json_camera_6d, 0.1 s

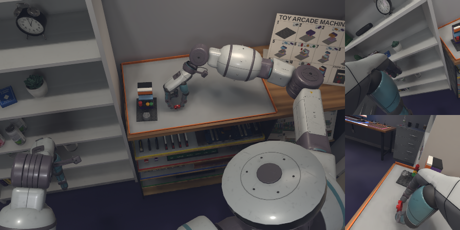R 19 -49 1404, 7 79 61, -99 15 -8, 14, tips 21 33 153, 23 81 155, 9 55 81. L -369 163 982, 0 55 83, 48 73 -49, 119, tips 21 14 152, 30 -130 154, 6 -130 154. Camera 1183, 0 -55 -83
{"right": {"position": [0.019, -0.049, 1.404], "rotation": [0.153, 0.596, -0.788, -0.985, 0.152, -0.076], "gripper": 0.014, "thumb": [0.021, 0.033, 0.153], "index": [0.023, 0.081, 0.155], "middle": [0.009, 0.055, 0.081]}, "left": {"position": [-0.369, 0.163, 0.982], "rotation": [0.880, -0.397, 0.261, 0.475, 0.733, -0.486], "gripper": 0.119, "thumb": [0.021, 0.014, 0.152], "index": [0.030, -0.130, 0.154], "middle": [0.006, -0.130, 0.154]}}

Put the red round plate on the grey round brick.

{"right": {"position": [0.018, -0.048, 1.407], "rotation": [0.127, 0.460, -0.879, -0.986, 0.158, -0.059], "gripper": 0.000, "thumb": [0.021, 0.040, 0.152], "index": [0.024, 0.075, 0.154], "middle": [0.009, 0.055, 0.081]}, "left": {"position": [-0.369, 0.163, 0.982], "rotation": [0.880, -0.397, 0.260, 0.474, 0.733, -0.487], "gripper": 0.119, "thumb": [0.021, 0.014, 0.152], "index": [0.030, -0.130, 0.154], "middle": [0.006, -0.130, 0.154]}}
